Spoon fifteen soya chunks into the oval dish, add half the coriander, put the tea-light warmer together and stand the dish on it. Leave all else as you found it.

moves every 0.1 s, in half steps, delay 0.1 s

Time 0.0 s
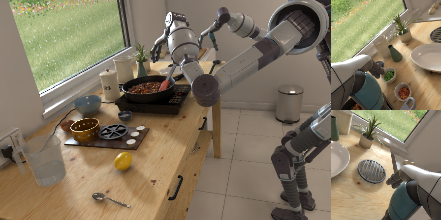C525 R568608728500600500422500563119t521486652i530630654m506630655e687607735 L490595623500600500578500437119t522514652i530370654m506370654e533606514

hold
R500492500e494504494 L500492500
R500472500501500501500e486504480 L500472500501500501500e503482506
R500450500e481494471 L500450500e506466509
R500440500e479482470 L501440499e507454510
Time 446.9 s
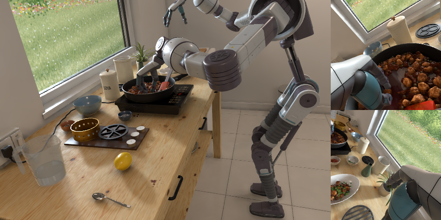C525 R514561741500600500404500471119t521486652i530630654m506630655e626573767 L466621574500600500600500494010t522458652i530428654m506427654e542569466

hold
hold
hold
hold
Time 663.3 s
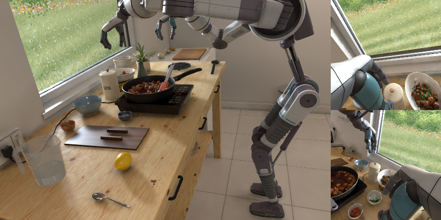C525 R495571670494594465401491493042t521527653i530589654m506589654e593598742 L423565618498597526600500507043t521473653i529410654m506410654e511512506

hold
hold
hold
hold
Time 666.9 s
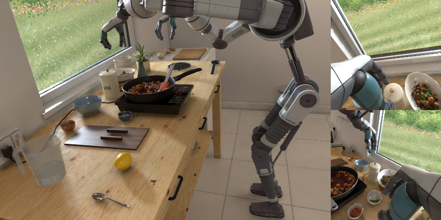C525 R495571670494594465401491493042t521527653i530589654m506589654e593598742 L423565618498597526600500507043t521473653i529410654m506410654e511512506

hold
hold
hold
hold
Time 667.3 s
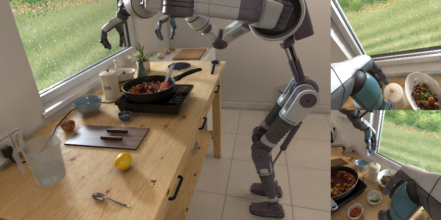C525 R495571670494594465401491493042t521527653i530589654m506589654e593598742 L423565618498597526600500507043t521473653i529410654m506410654e511512506

hold
hold
hold
hold
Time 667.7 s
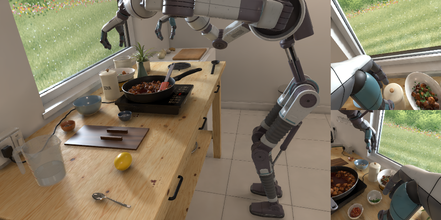C525 R495571670494594465401491493042t521527653i530589654m506589654e593598742 L423565618498597526600500507043t521473653i529410654m506410654e511512506

hold
hold
hold
hold
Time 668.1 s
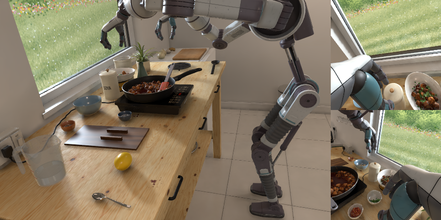C525 R495571670494594465401491493042t521527653i530589654m506589654e593598742 L423565618498597526600500507043t521473653i529410654m506410654e511512506

hold
hold
hold
hold
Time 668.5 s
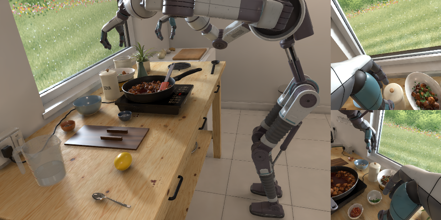C525 R495571670494594465401491493042t521527653i530589654m506589654e593598742 L423565618498597526600500507043t521473653i529410654m506410654e511512506

hold
hold
hold
hold
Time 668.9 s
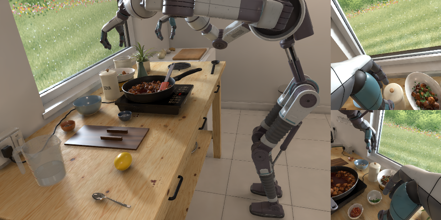C525 R495571670494594465401491493042t521527653i530589654m506589654e593598742 L423565618498597526600500507043t521473653i529410654m506410654e511512506

hold
hold
hold
hold
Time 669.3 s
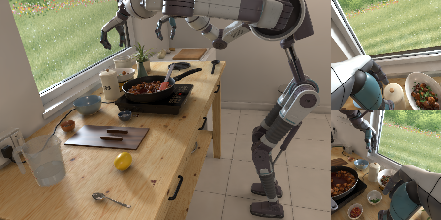C525 R495571670494594465401491493042t521527653i530589654m506589654e593598742 L423565618498597526600500507043t521473653i529410654m506410654e511512506

hold
hold
hold
hold
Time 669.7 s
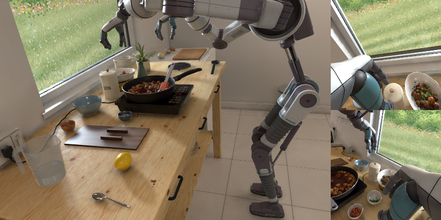C525 R495571670494594465401491493042t521527653i530589654m506589654e593598742 L423565618498597526600500507043t521473653i529410654m506410654e511512506

hold
hold
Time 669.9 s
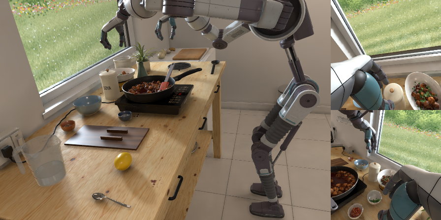C525 R495571670494594465401491493042t521527653i530589654m506589654e593598742 L423565618498597526600500507043t521473653i529410654m506410654e511512506

hold
hold
hold
hold
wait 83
done
